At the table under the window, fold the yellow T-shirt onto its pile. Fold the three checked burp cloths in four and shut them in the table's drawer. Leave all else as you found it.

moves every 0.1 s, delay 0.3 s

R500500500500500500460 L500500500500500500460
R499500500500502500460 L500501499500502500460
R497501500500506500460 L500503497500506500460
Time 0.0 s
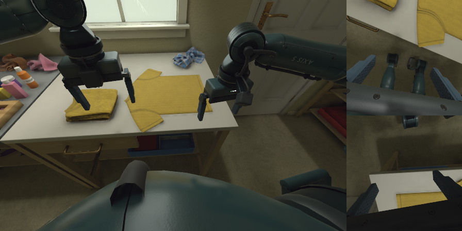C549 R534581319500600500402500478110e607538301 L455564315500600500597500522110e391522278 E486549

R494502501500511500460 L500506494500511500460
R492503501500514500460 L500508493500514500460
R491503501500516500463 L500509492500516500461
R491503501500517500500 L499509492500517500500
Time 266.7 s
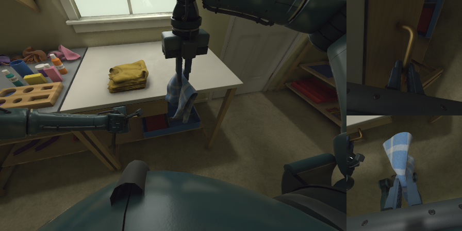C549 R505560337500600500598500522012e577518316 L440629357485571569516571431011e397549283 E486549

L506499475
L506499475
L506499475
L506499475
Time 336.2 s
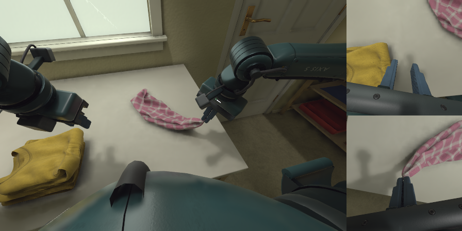C549 R524583316483597515427477565002e608530299 L439568301492594533599512489027e373528258 E486548

hold
hold
L503500504499504501503
L506500508498508502500
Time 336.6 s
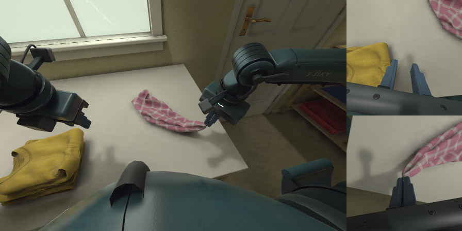C549 R526585314484598514427479565002e610531298 L439568301492594533599512489027e373528258 E486548

L509501513497511502500
L510501516497514503500
L511501517497516503500
L512500517497516503500
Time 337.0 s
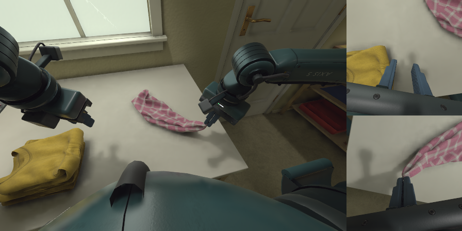C549 R526585314484598514427479565002e610531298 L441568303493594532597514482030e375528259 E486548

L512500517496515503500
L511500517496515504500
L511501516497516504500
L511501515497516503500
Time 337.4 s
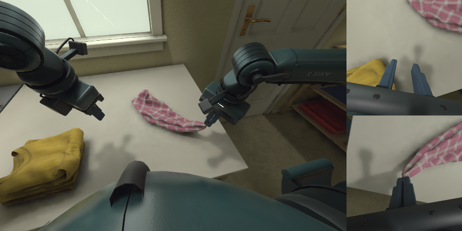C549 R526585314485598514427479565002e610531298 L446568310495596529590516460030e379529266 E486548

L510501516497515503500
L510501516496515503500
L510501515496516503500
L510501514497516503500
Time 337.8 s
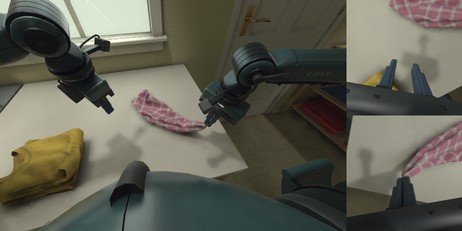C549 R526585314485598514427479565002e610531298 L450568317496597524577518439030e384528272 E486548

L510501515497515503500
L510501515497515504500e515496512
L510501514497516503500e515495511
L510501514497516502500
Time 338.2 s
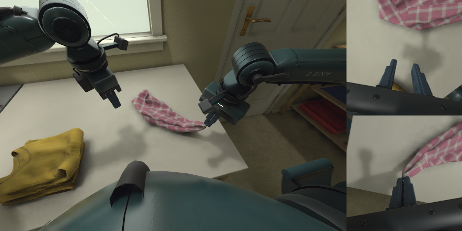C549 R526585314485598514427479565002e610531298 L455569323497598520560518422030e390529278 E486548

L510502514497516501500
L510504514498516501500
L510505514498516500500
L510505513498516500500
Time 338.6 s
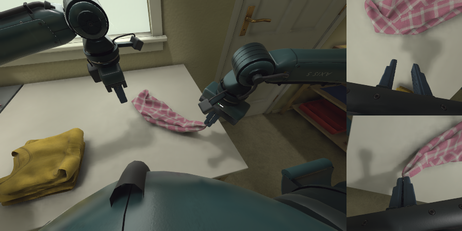C549 R526585314485598514427479565002e610531298 L459569330497599515540515410030e396527283 E486548

L509506513498516501500
L509507513498516501500
L509508513497516501500
L509508513497516500500
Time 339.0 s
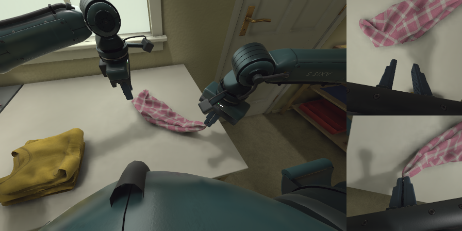C549 R526585314485598514427479565002e610531298 L463571335499599512517512402030e402529286 E486548

L509509513498516500500
L509509513498516501500
L509510512498516501500
L509511512498516501500
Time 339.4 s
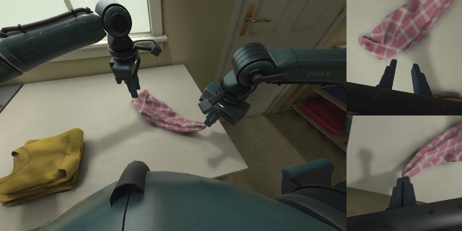C549 R526585314484598514427479565002e610531298 L467575341501600508494508401030e408531290 E486548

L508511512498516501500
L508511511497516501500
L507510510498515500500
L506509509498513500500
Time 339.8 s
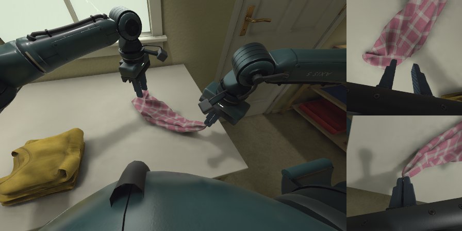C549 R526585314485598514427479565002e610531298 L471579347500600504467504406030e416534294 E486548

L504507507499509501500
L504505504499506501500
L502502502500503500500
hold
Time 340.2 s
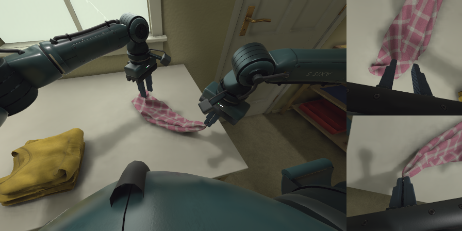C549 R526585314485598514427479565002e610531298 L474583350500600500451501413030e422535295 E486548

hold
L500500500500500500500
L500501500
L500506498
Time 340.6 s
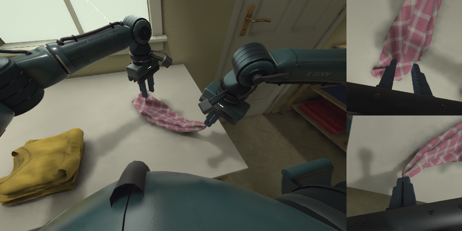C549 R526585314484598514427479565002e610531298 L474584351500600500448500415030e424536296 E486548

L500512495500499500500e494503498
L501519493e494507499
L501523492500498500500e493510498
L501527493
L500526495500498500500
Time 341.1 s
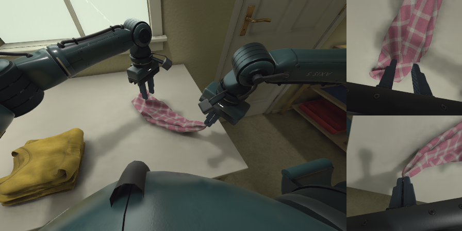C549 R526585314484598514427479565002e610531298 L474586350500600500448500414030e423537296 E486548

L500524497
L500520499
L500516499
L500511499
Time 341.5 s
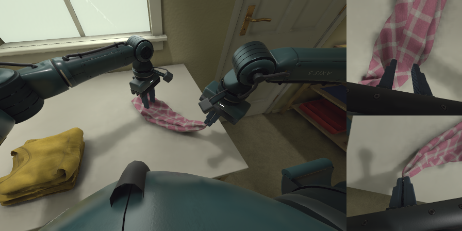C549 R526584314484598514427479565002e610531298 L475596347500600500450500413030e421541295 E486548

L500506500
L500502500
hold
hold
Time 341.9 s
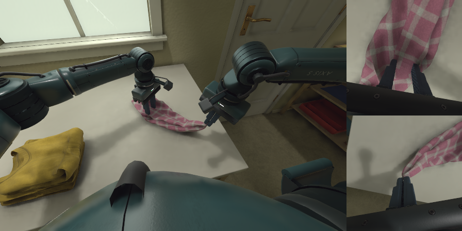C549 R526585314484598514427479565002e610531298 L475603347500600500451500413030e421545295 E486548

hold
L500501500
L500502500
L500503500
L500503500
L500503500
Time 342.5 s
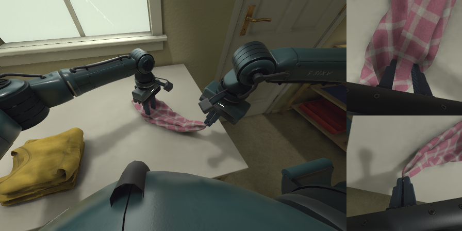C549 R526585314484598514427479565002e610531298 L475604347500600500451500413030e421546295 E486548

L500503500
L500503500
L500503500
L500503500
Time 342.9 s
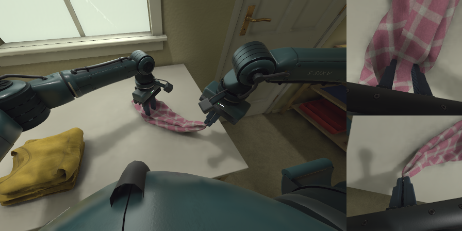C549 R526585314484598514427479565002e610531298 L475605347500600500451500413030e421546295 E486548

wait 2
L500503500500500500493
hold
L500503500499500500493
L500503499499500500493
L500503499500500500493
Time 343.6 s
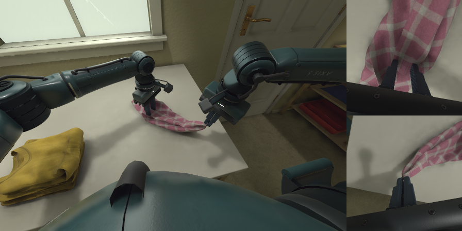C549 R526585314484598514427479565002e610531298 L475605347500600501451501413024e421546295 E486548

hold
L499503500499500500495
hold
L500503500500500500497
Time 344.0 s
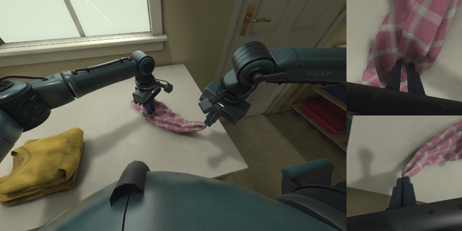C549 R526585314484598514427479565002e610531298 L475605347500600501451501413013e421546295 E486548

hold
hold
hold
L499503499499500500497
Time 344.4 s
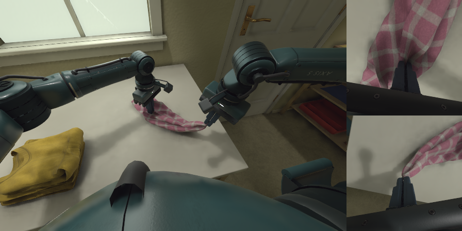C549 R526585314484598514427479565002e610531298 L475605347500600501451500413002e421546295 E486548

hold
L500503500
hold
hold
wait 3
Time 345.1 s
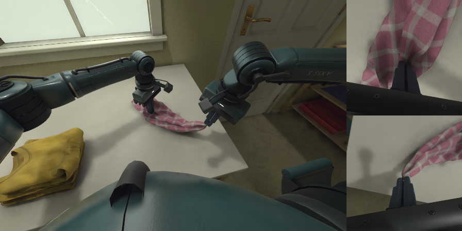C549 R526584314484598514427479565002e610531298 L475605347500600500451500413002e421547295 E486548

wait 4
R499495504500501499500 L497494499501498500500
R498490507500502499500 L494485499501496500500
R496484510500503498500 L490473499502494500500
R495480513500505498500 L488466499503492501500
R493478515500505498500 L487463499503492501500
R492477517500506499500e487485509 L485464500503492501500e486479496
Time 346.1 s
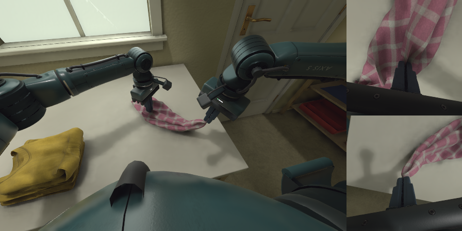C549 R526582316486598514428480566002e609530299 L473601346500600501454501411002e419545294 E486548

R491476519501507499500 L484464500504491500500e485480494
R490476521502508500500 L483464500505490500500e486481494
R489475522503508500500 L481465501505491500500e486482493
R488474524503508501500 L480465502505491500500e485482491
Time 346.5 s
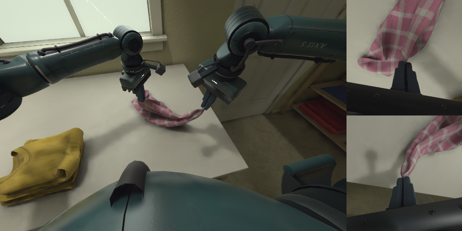C549 R523572323489598515433481572002e604525302 L467586346498600506465505407002e413538293 E486548

R487474525503508501500 L480465502505491500500
R487474526502509501500 L480465502505491500500
R487473526502509500500 L480466504505491500500
R487473527503508500500 L480467505505490500500
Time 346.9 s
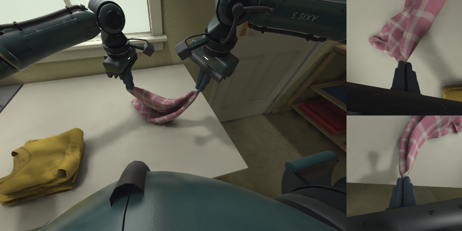C549 R518562332490597520442478579002e598520306 L459571347497599514478513403002e407530289 E486548

R487473527503508501500 L482467506505490500500
R488474527503508501500 L484467507505491500500
R489473527504507502500 L486467508506493500500
R489473527506505503500 L486467510507494500500e498483493
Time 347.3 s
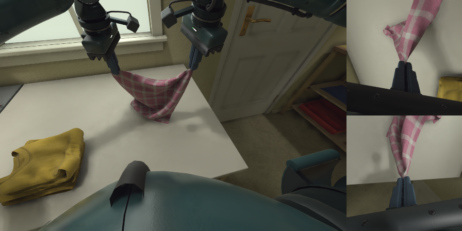C549 R512550343493597524452475584002e589514310 L451557348495598521491520402002e403524286 E486548

R489473527506504503500 L486468511508495500500
R488473527506504503500 L486468512508495500500
R488473527506504503500 L486469513507494499500
R489473527506504503500 L487468513507494499500
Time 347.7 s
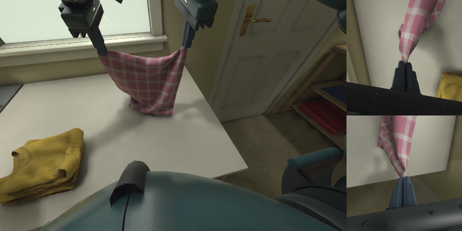C549 R507539355492595531461468587002e581510312 L445543352493596529501529404002e402517284 E486548

R489473528506504504500 L487469514508495500500
R489472528506505504500 L487469515508495500500
R488472528506505503500 L487470517507495500500
R488473528506504503500 L488470517507495500500
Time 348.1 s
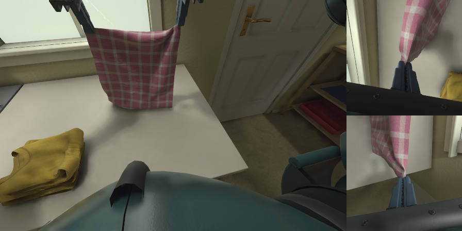C549 R503527366490592539468460586002e572505313 L439529357492592538509539408002e403512282 E486548

R490475526506504503500 L489473516507495500500
R492478522505503503500 L491477514506496500500
R494484517504503502500 L494482511505497500500
R496489512503502501500 L496488508504497500500
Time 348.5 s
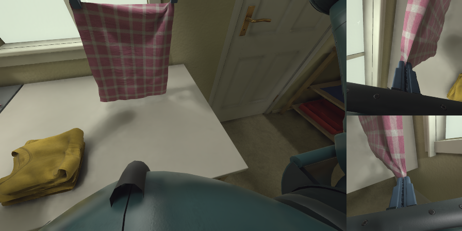C549 R498516378488588546475452584002e562501314 L434516364489588546516548414002e407506282 E486548

R498494506 L498494505
hold
L500499500
hold
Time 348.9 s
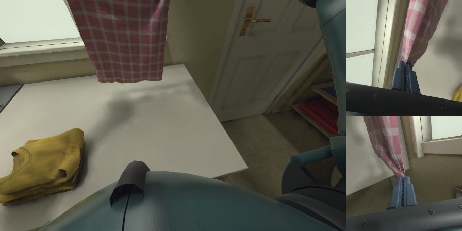C549 R495509384488585551479448583002e553499313 L431510368487585551520553417002e411503283 E486548

hold
hold
hold
hold
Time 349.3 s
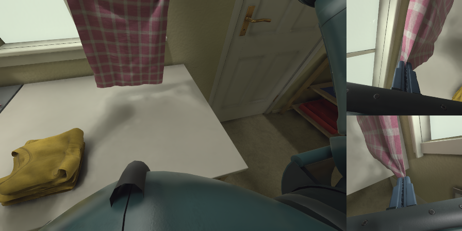C549 R495509384488585551479448583002e552498313 L431509369487585551520553418002e412503283 E486548

hold
hold
hold
hold
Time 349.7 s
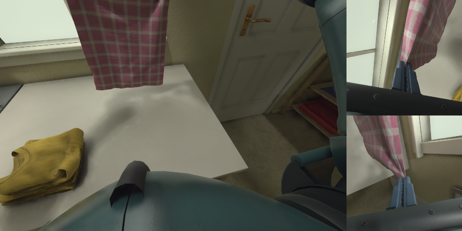C549 R495509384488585551479448583002e552498313 L431509369487585551520553418002e412503283 E486548

hold
hold
hold
hold
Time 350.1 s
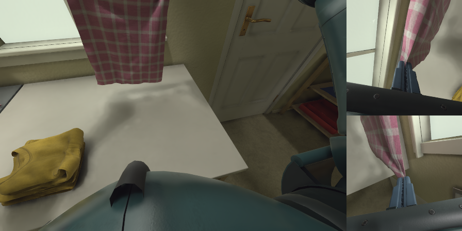C549 R495509384488585551479448583002e552498313 L431509369487585551520553418002e412503283 E486548

hold
hold
hold
hold
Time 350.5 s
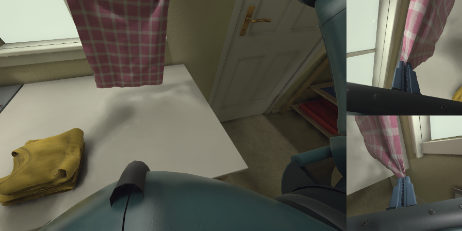C549 R495509384488585551479448583002e552498313 L431509369487585551520553418002e412503283 E486548

hold
hold
hold
hold
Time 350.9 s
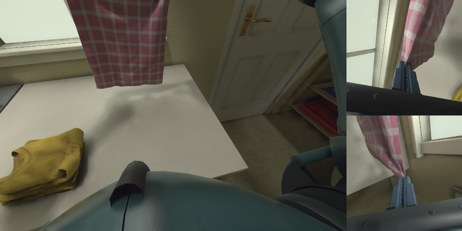C549 R495509384488585551479448583002e552498313 L431509369487585551520553418002e412503283 E486548

hold
hold
hold
hold
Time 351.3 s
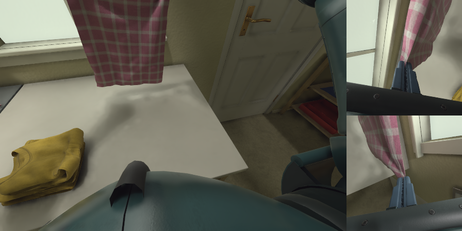C549 R495509384488585551479448583002e552498313 L431509369487585551520553418002e412503283 E486548

hold
hold
hold
hold
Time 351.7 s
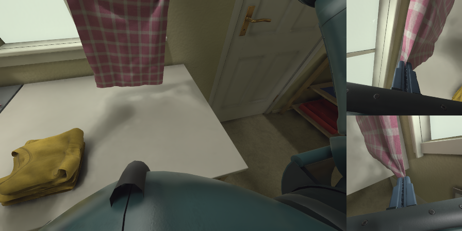C549 R495509384488585551479448583002e552498313 L431509369487585551520553418002e412503283 E486548

hold
hold
hold
R500507501 L500508500e495501498
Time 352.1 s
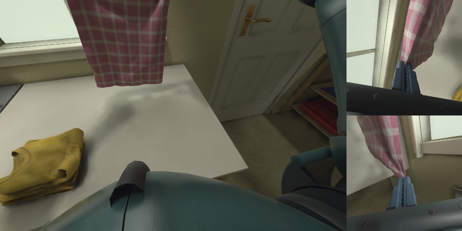C549 R495509384488585551479448583002e552498313 L431509369487585551520553418002e412503283 E486548

R500516501501500501500 L500516500
R501524501 L500523501500501499500
R501528499e517509504 L500527500
R501528495499501500500 L501528496
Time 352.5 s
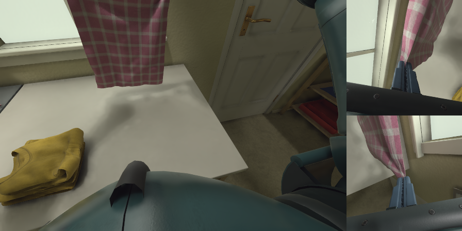C549 R495511385488585551479447583002e553499313 L431511369487585551520553418002e411503282 E486548

R502527490 L502526491499500499500
R504525484499500500500 L504525484498500499500
R505524478498500500500 L506524478
R506522475498500500500 L507522475498500500500
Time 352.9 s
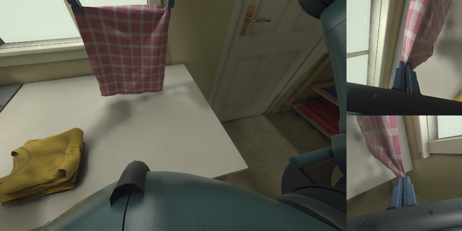C549 R496522383488585551480447583002e560503315 L432522368488585551520553417002e405508282 E486548

R506521474497500499500 L506521474497500499500
R506520475496500499500 L506520475496500499500e486505491
R506520475495500499500 L506519475496500499500
R506519474495500499500 L507518475495500499500
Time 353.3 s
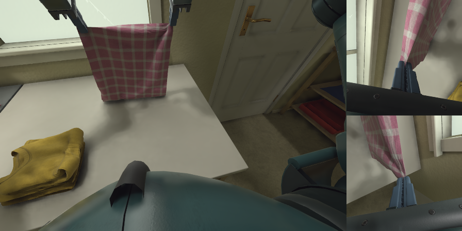C549 R498532374488586550480449584002e569506315 L434532359489586549520551416002e397514279 E486548

R506519474495500499500 L507518474495500498500
R506518474495500499500 L507518473495500498500
R507517473495500499500 L506517473495500499500
R507516472495500499500 L507517473495500499500
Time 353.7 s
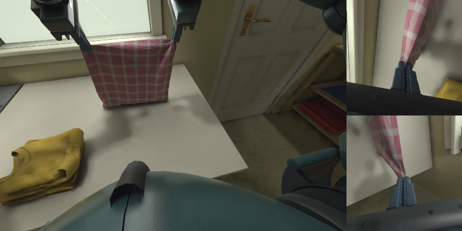C549 R500541363489589544479455587002e575509314 L437541348490589544521545413002e391517276 E486548

R507516472495500499500 L507516473495500499500
R506516472495500499500 L507516472495500499500
R506515472495500499500 L507515472495500499500e494502494
R507514472495500499500 L507514471494500498500
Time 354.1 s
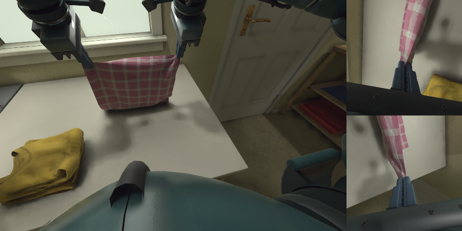C549 R503548352490592538479461590002e580511313 L439548336491592538521539410002e387520273 E486548

R507514472495500498500e508499496 L507513471494499498500
R507514471494500498500e507501497 L507513471494499499500
R507513471493500498500e506503498 L508513472493500499500
R507513471493500498500e505504499 L508513472493500498500
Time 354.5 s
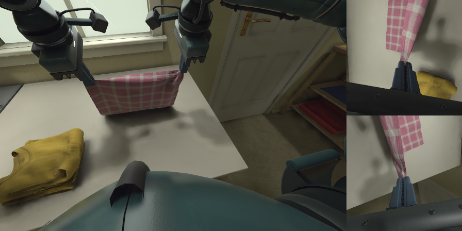C549 R506554340492594532478467592002e584513312 L442554324493595531522532408002e384522270 E486548

R507513471493500498500e506502498 L507513471493500498500
R507512470493500499500 L507512470493500498500
R508512470493500499500 L508511470493500498500
R508511470493501498500 L508511470493500498500
